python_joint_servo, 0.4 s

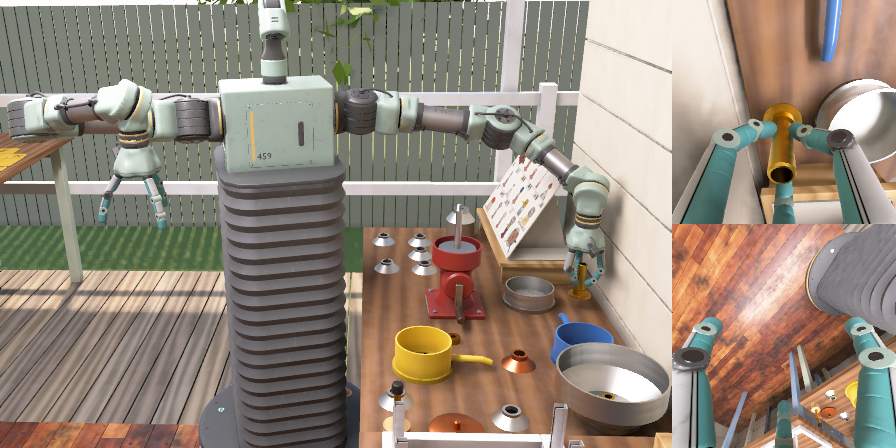R joints 111 72 -90 131 -116 124 107, 338 -330 351, 0 0 -100, 0 100 0, 142, tips 0 -82 147, 71 41 147, -71 41 147. L joints 74 77 -110 49 -87 72 -131, 339 726 77, 0 0 -100, 20 -98 0, 17, tips 0 15 146, 15 -9 146, -15 -9 146. Torso joints 376. Base. Camera 1782 -214 861, -91 19 -36, 21 98 -1
right.servo_j([1.932, 1.250, -1.578, 2.280, -2.028, 2.172, 1.869])
right.gripper.move(0.142)
right.move_thumb(0.000, -0.082, 0.147)
right.move_index(0.071, 0.041, 0.147)
right.move_middle(-0.071, 0.041, 0.147)
left.servo_j([1.292, 1.346, -1.924, 0.862, -1.524, 1.249, -2.291])
left.gripper.move(0.017)
left.move_thumb(0.000, 0.015, 0.146)
left.move_index(0.015, -0.009, 0.146)
left.move_middle(-0.015, -0.009, 0.146)
torso.move(0.376)
base.move(0.000, 0.000, 0.000)

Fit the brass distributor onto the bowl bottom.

right.servo_j([1.932, 1.249, -1.579, 2.279, -2.028, 2.172, 1.869])
left.servo_j([1.651, 1.477, -1.867, 1.031, -1.950, 1.660, -2.327])
left.gripper.move(0.002)
left.move_thumb(0.000, -0.003, 0.136)
left.move_index(-0.007, 0.004, 0.132)
left.move_middle(0.008, 0.005, 0.131)
